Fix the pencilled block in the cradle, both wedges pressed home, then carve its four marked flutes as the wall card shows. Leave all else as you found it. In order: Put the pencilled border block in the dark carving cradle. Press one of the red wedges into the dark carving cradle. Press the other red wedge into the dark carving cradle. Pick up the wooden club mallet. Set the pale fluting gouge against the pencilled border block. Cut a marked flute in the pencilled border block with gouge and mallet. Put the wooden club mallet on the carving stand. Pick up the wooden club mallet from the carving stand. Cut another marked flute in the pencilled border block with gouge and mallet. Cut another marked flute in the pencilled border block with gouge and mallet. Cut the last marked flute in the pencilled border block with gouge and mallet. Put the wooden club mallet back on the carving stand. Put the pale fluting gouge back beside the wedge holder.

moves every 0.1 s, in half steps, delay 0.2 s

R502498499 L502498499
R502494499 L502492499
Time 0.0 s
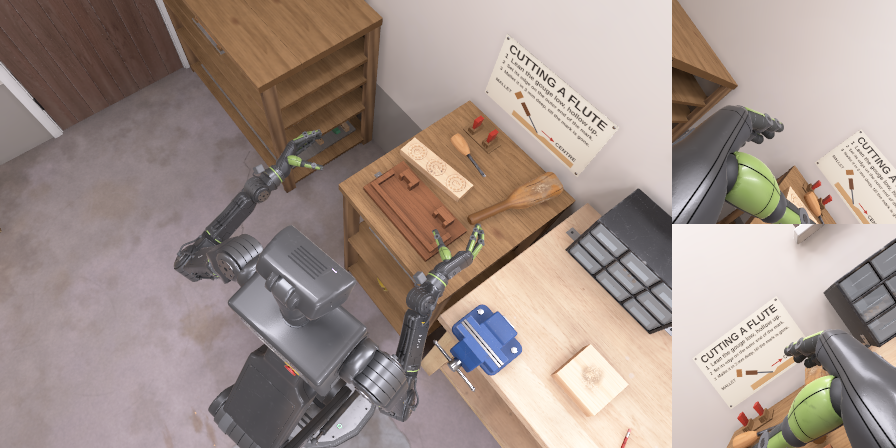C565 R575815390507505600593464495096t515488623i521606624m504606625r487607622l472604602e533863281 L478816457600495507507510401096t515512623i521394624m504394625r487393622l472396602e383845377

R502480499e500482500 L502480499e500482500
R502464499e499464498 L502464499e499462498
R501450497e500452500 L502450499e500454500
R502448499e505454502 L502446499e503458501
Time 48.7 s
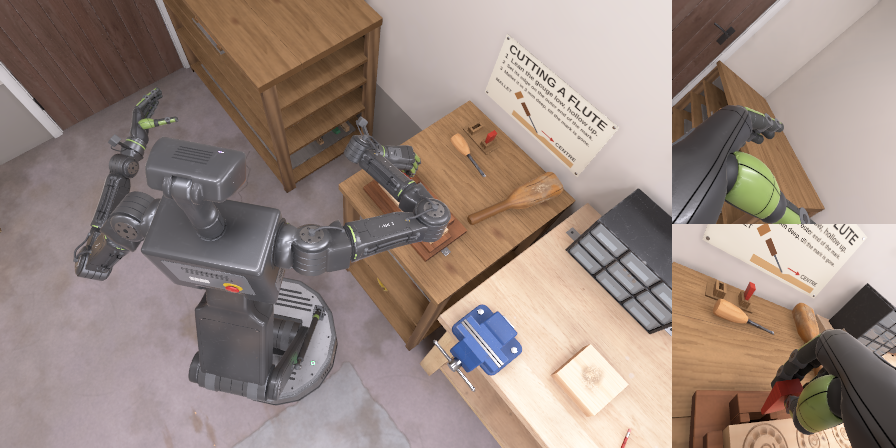C565 R543831453528596508595472511001t500543619i521555624m504564628r488549619l472556609e551783383 L362798487584495554554510417096t515512623i521394624m504394625r487393622l472396602e318826371

R499504498502502499500
hold
hold
hold
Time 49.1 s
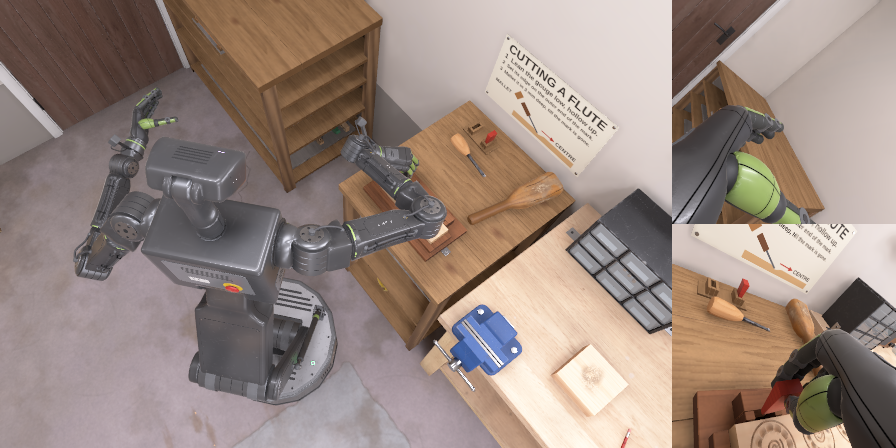C565 R543832453530595508595470506001t500543619i521555624m504564628r488549619l472556609e550785386 L362798487584495554554510417096t515512623i521394624m504394625r487393622l472396602e318826371

R499500498499504498500e499488510
R499504498498506496500e497486515
R501506497e497492511
R501508497e499498503
R501508497
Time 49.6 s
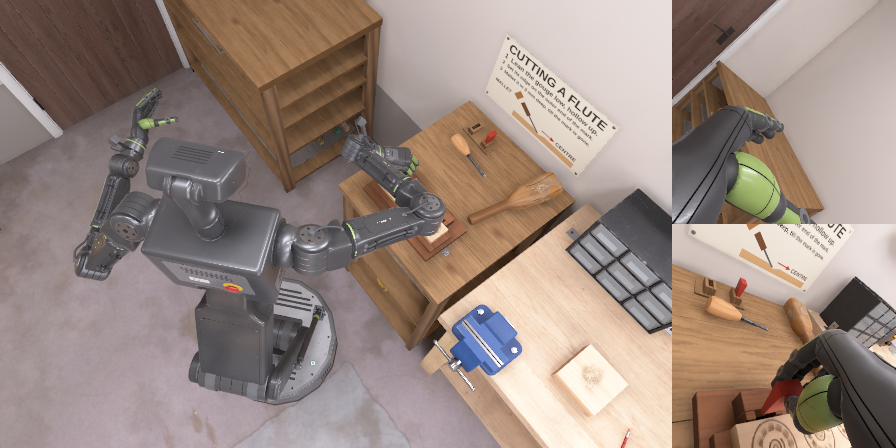C565 R543833453531595507595468504001t500543619i521555624m504564628r488549619l472556609e549784388 L363798487584495554554510417096t515512623i521394624m504394625r487393622l472396602e318826371

R499506498
R497504499
R496500502
R496498502
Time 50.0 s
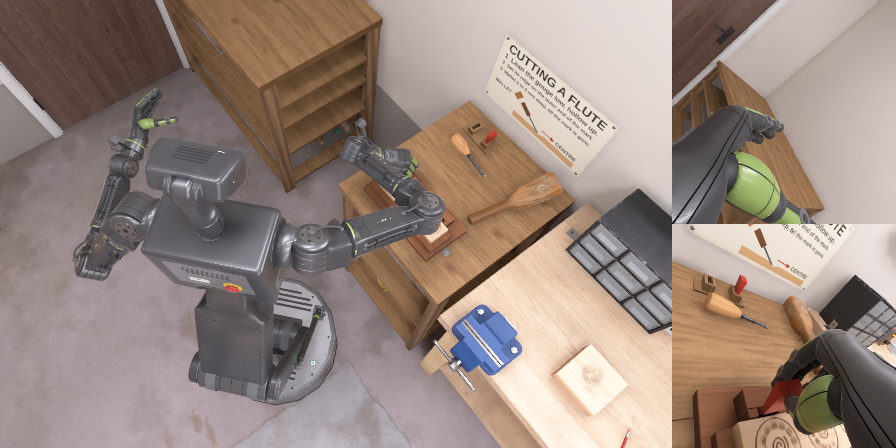C565 R543835453532595507595468504001t500543619i521555624m504564628r488549619l472556609e549784388 L363798487584495554554510417096t515512623i521394624m504394625r487393622l472396602e318826370

R495498503
hold
hold
hold
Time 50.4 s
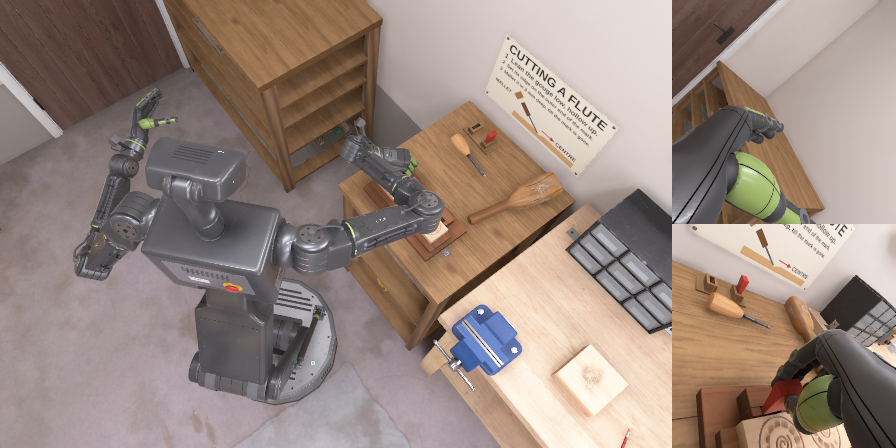C565 R542835454532595506595468504001t500543619i521555624m504564628r488549619l472556609e548784389 L363798487584495554554510417096t515512623i521394624m504394625r487393622l472396602e318826371

R501500497504500503500
R502502495507500505500
R506504490514500509500
R508506489518500513500
